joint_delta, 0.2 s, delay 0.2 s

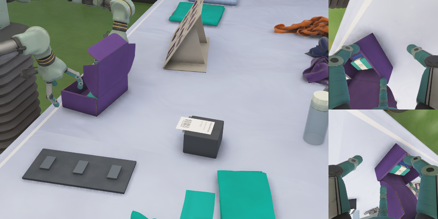R joints 89 49 -88 110 -107 82 127, 485 -150 916, 9 39 -92, -1 92 39, 100, tips 0 -59 147, 50 29 147, -50 29 147. L joints 76 43 -76 88 -109 95 98, 531 174 869, -5 -42 -91, 9 90 -42, 114, tips 0 65 147, 56 -32 147, -56 -32 146. Torso joints 307. Base. Camera 1204 -1349 1656, -24 82 -51, 95 30 3

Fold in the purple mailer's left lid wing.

R469447495460483500597501t500500500i500500500m500500500 L497483477491477503506485t500500500i495514501m493505501 B500500500
